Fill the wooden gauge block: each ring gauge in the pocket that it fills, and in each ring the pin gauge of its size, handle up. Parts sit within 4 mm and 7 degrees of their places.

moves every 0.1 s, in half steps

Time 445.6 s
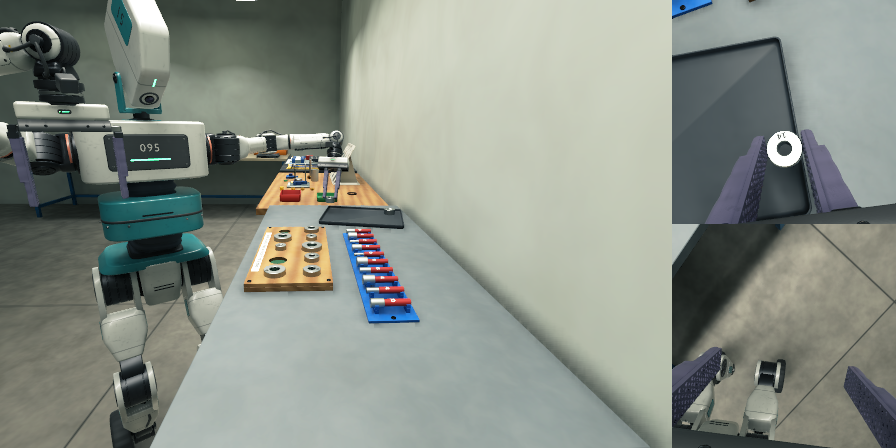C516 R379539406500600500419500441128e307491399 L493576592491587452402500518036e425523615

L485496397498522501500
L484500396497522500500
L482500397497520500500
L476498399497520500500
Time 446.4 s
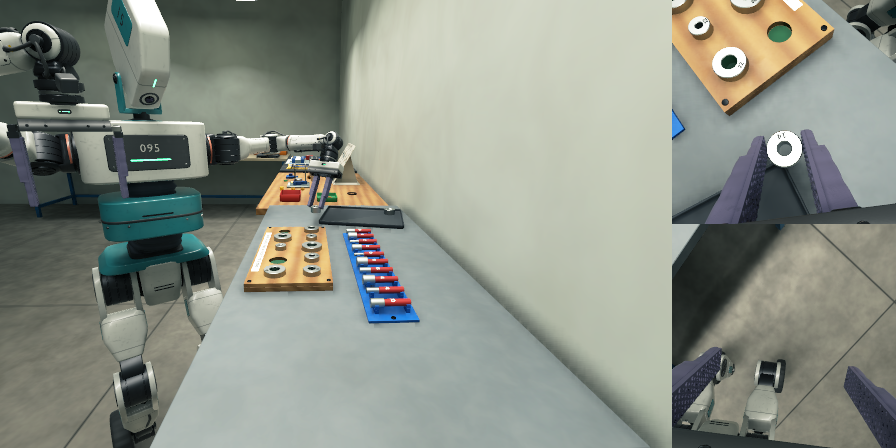C516 R380539406500600500419500441128e307491399 L480576549476587457412499547036e429523614

L444498412497522500500e520502493
L444498412497520500500e526502491
L444498412498520501500e535500487
L444500412500520500500e546498481
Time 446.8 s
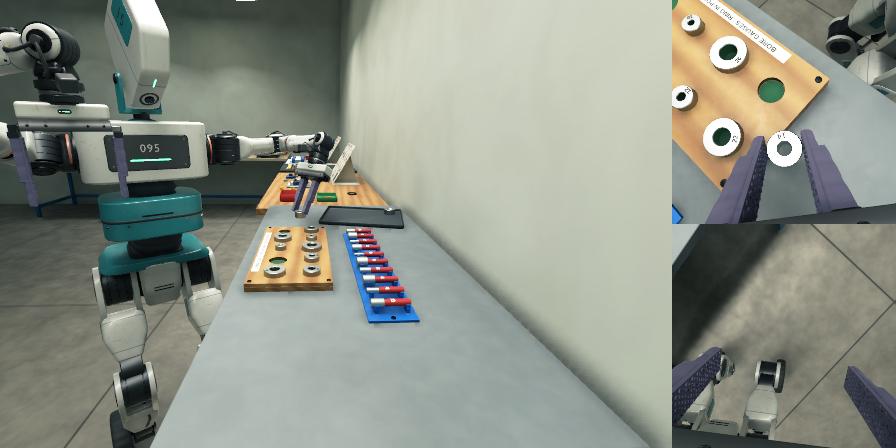C516 R379539406500600500419500441128e307491399 L467576530470587461421500561036e435523612

L448500414500520500500e554498476
L455504421498516501500e554498473
L466512433498512501500e550500474
L481520460
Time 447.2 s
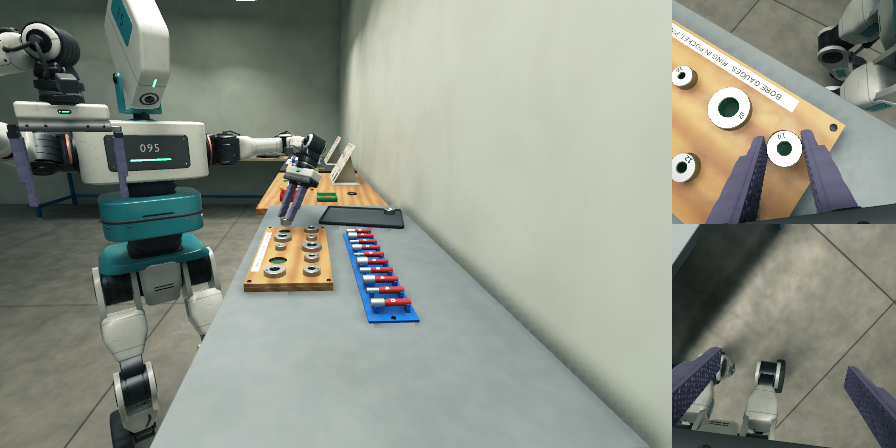C516 R380539406500600500419500441128e307491399 L458578515465587465428499569036e447523606

L495524484
L500516497
L500506500
hold
